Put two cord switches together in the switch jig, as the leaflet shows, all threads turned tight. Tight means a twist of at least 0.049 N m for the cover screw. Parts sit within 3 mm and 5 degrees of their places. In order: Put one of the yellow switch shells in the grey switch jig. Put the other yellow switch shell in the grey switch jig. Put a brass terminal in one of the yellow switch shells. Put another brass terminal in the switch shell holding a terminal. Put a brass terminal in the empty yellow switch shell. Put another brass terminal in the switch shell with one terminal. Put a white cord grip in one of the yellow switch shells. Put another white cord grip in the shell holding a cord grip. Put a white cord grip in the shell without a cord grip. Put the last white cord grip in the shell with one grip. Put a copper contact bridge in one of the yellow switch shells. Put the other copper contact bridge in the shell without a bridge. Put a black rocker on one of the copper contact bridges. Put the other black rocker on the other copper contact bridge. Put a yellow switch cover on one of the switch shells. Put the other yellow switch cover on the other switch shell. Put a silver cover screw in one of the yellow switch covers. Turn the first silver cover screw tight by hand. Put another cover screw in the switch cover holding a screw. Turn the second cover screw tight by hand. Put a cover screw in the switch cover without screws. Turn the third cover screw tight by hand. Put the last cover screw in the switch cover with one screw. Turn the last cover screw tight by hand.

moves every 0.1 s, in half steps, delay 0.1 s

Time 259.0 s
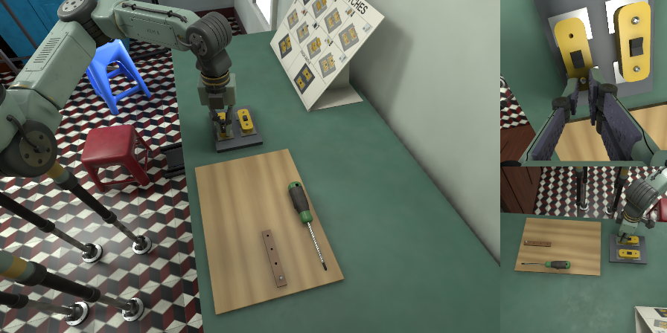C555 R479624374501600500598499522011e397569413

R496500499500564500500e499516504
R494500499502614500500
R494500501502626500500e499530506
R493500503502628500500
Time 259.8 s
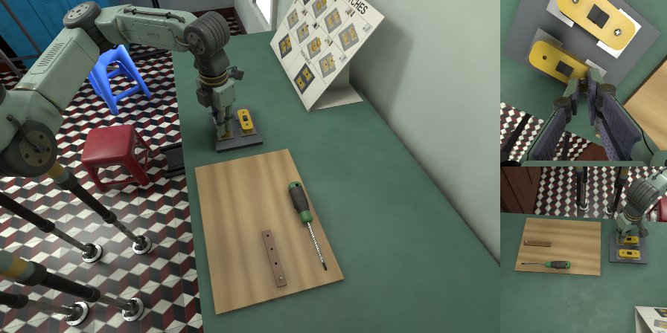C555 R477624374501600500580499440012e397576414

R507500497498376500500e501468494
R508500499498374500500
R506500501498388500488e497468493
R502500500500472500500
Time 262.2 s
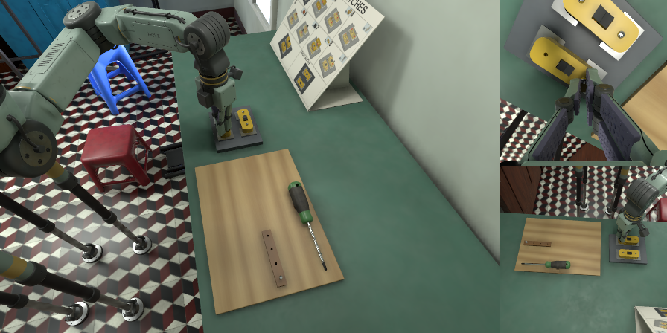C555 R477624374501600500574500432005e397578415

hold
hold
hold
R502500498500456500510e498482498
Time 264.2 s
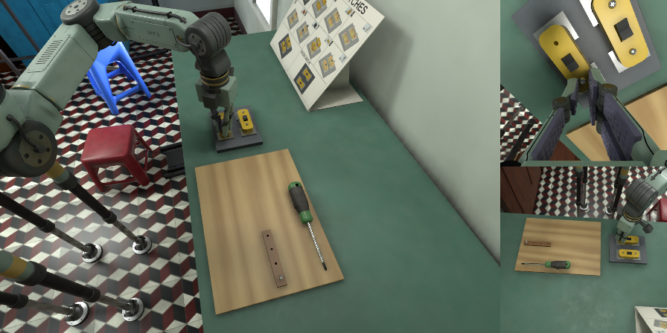C555 R478624374501600500599499488012e397573414

R506500501498390500488
R502500500500472500500
R496500499500562500500e502514502
R494500499502614500500
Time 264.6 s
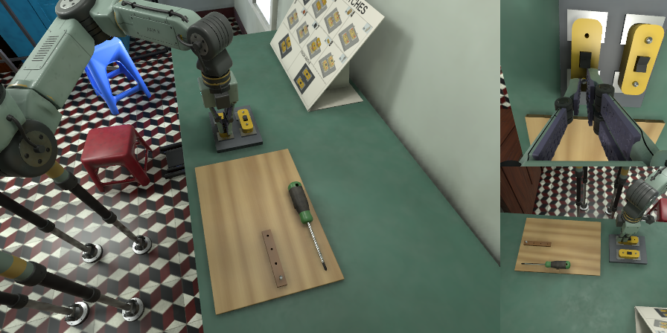C555 R479624374501600500599499514006e397572414

R494500501502626500500e499528506
R494500501502628500500e501528504
R495500503500610500510
R498500502500530500506e498508502
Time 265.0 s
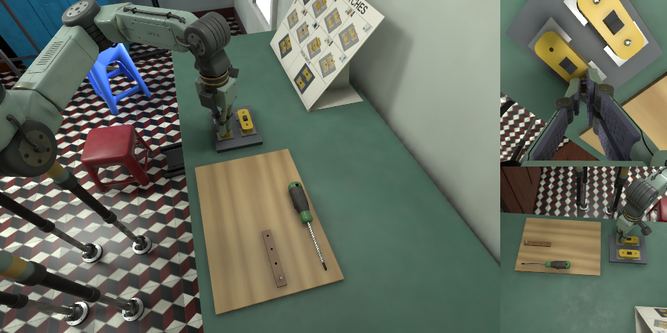C555 R477624374501600500575499434006e397578415

R502500498500438500500e498482498
R505500497500384500500
R507500497498376500500e501470494
R508500501498374500500
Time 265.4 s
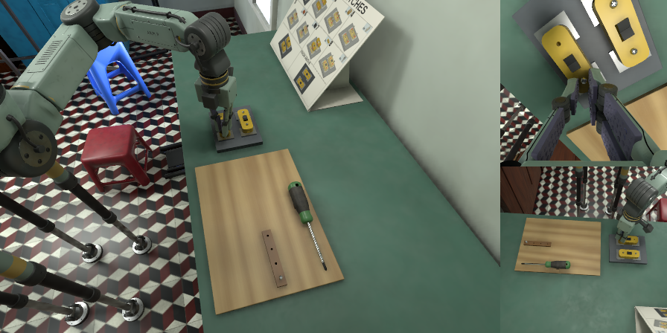C555 R478624373501600500599499489012e397573414

R506500501498390500488e499470494
R502502500500474500500
R496500499502562500500e502512502
R494500499502614500500
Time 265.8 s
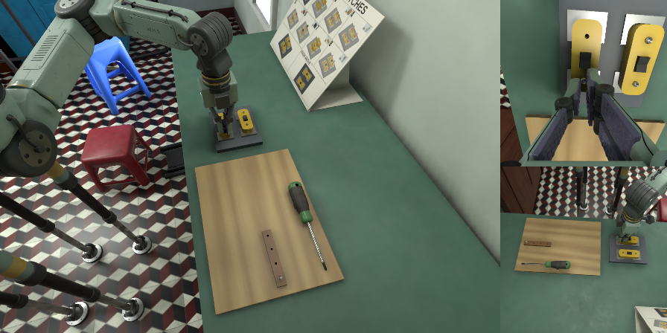C555 R478624374501600500599499513006e397571413

R494500501500626500500e499532506
R493500503500626500500e495526505
R495500503502608500510
R498500500502530500505
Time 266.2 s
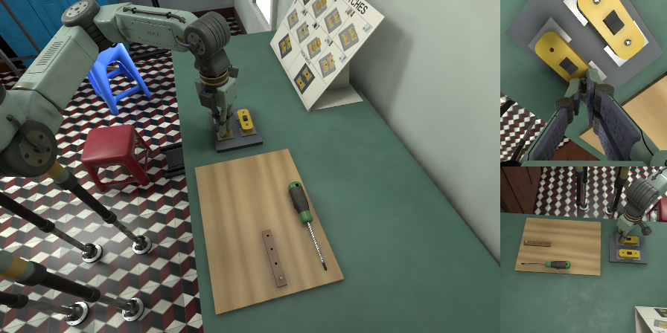C555 R477624374501600500575499434007e397577414

R503500496500438500500e500486498
R507500497498386500500
R508500499498374500500e499470496
R508502501498374500500e499466494
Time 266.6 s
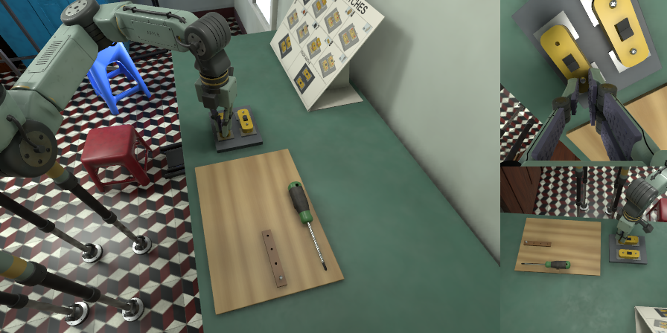C555 R478624374501600500599499488011e397574414

R506500501500388500489e499468494
R500500498500468500500
R496500499500554500500e497514504
R494500499500604500500
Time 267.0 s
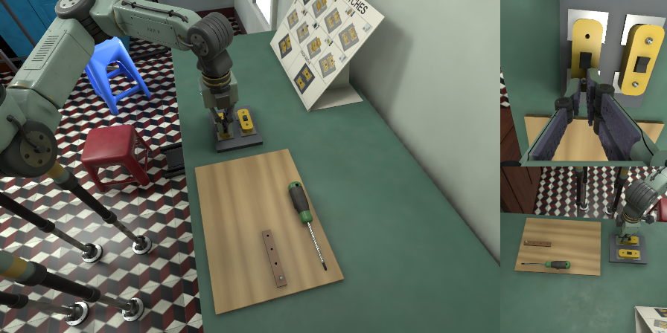C555 R479624373501600500599499517006e397571413

R494500501500616500500e499528506
R494500501502614500500
R495500503502606500500e499522504
R498500502500570500500
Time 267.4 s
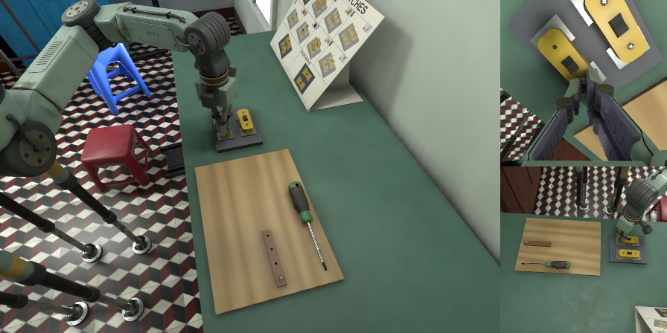C555 R477624374501600500581499441006e397577414

R500500502500528500500
hold
hold
R502500498500456500510e500486498
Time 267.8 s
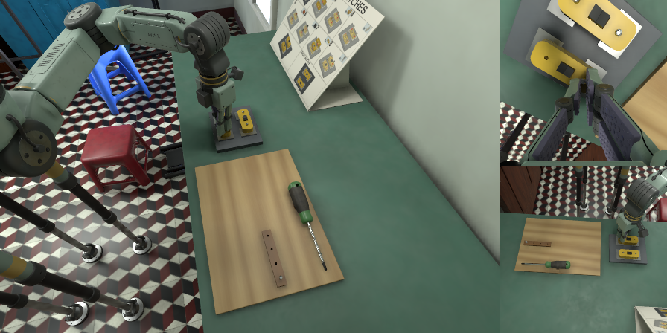C555 R477624374501600500573499432006e397578415

R505500497500410500506
R507502497498386500500e499472496
R506504499498386500500
R506504499498386500500e499470494
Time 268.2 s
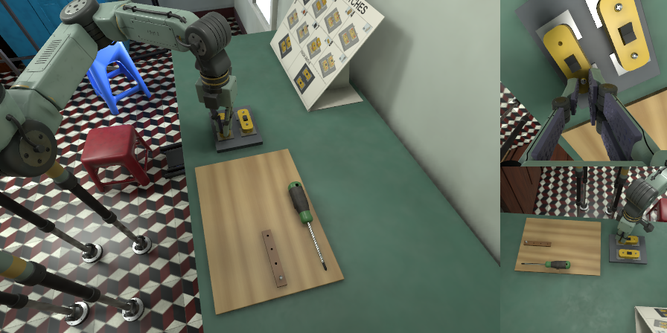C555 R478624374501600500600499494012e397573414

R504504499498402500488
R500504498500480500500
R496502499500564500500e499520504
R492502499500614500500
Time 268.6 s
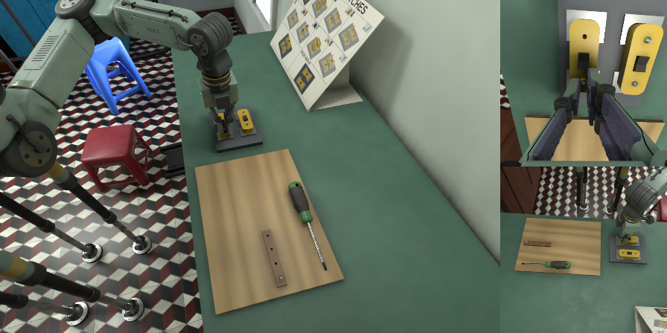C555 R479624374501600500599499513006e397572413

R492502501500624500500e497528506
R493502503502626500500e501528504
R495502503502612500506
R500502500500528500500e502508500
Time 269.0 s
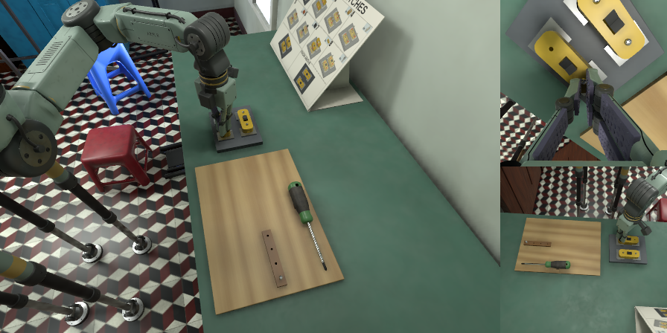C555 R477624374501600500575499434007e397578415

R502502498500438500500
R504504499500384500500e499470496
R507504497498374500500
R508504499498372500500e501468494
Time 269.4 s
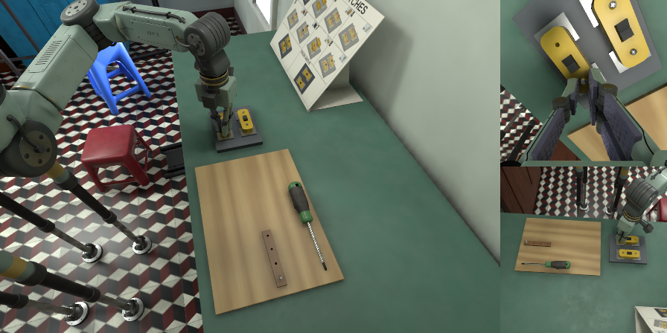C555 R478624374501600501599499489012e397574414

R508504499498390500488e501472494
R502504498498470500500e496492499
R498504498500560500500
R494502499500614500500e497532508
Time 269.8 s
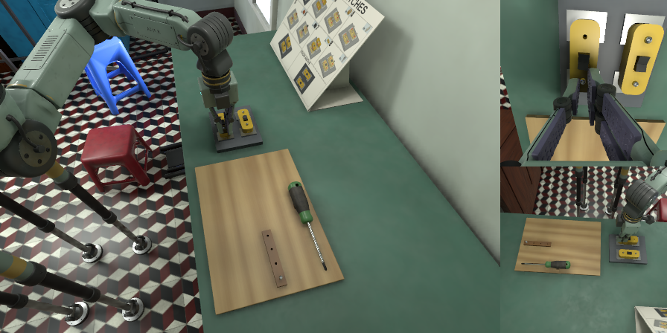C555 R479624374501600500599499514007e397572413

R492502499500628500500
R494502501500626500500e497530506
R495502503502608500505
R498502502500528500500e500504500
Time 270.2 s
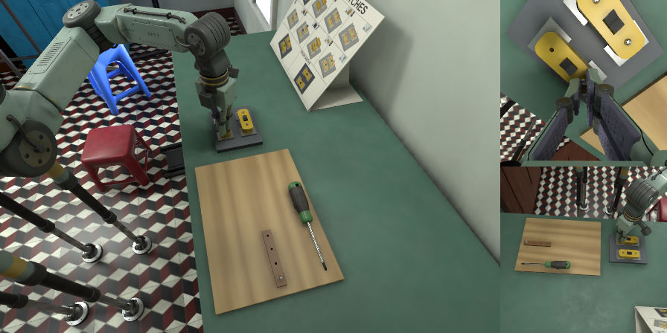C555 R477624374501600500576500435007e397578414

R502502498500440500500
R505504497498386500500e499472496
R507504497498374500500
R508504499498372500500e501470494
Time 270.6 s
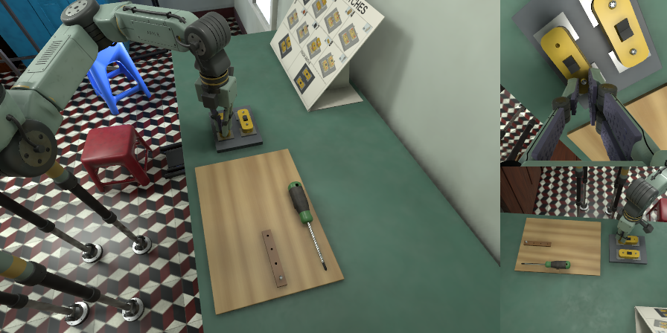C555 R478624374501600500599499487011e397574414

R508504499498386500488e501472494
R502504498500472500500e500492498
R496504497500562500500
R494502499500616500500e501534506
